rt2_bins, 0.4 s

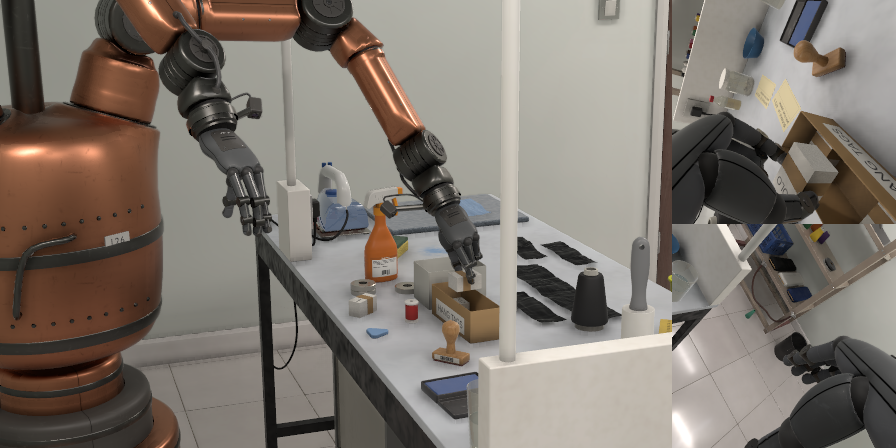R 539 100 302, 0 0 -100, 100 0 0, 81, tips 13 -10 103, 18 89 104, 3 90 105, -11 90 102. L 370 587 92, 6 24 -97, -97 23 0, 17, tips 13 -19 104, 12 -59 105, 5 -38 53, -8 -36 46. Camera 1776 -522 656, -82 50 -26, 53 85 -3

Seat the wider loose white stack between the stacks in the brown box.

0 128 128 128 128 128 128 0 128 128 128 128 128 128 128 128 128 128 128 128 127 129 106 128 128 121 250 128 128 128 128 128 128 128 128 128 128 128 128
